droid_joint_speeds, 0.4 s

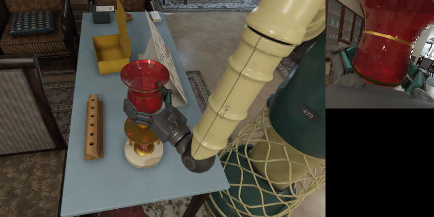R joints 136 -13 11 120 -85 -98 165, 644 -286 299, 18 -97 15, -98 -18 -1, 102. Torso joints 585. Base. Camera 850 91 747, -40 -52 -76, -84 53 7

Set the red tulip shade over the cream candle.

[-0.04, -0.01, -0.01, -0.01, 0.00, 0.01, 0.03, 0.18, 0.000, 0.000, 0.000, 0.000]
